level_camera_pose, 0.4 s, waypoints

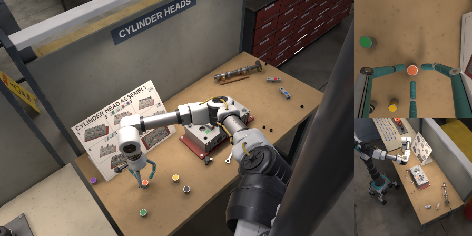R -254 1070 596, 0 100 0, -6 0 100, 45, tips 0 -29 199, 25 15 200, -25 14 199. Base. Camera 1952, -8 75 66, 99 10 0
R437768399500600500494500600045t500500500i500500500m500500500 B500500500

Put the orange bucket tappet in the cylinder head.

R437771399500600500494500600045
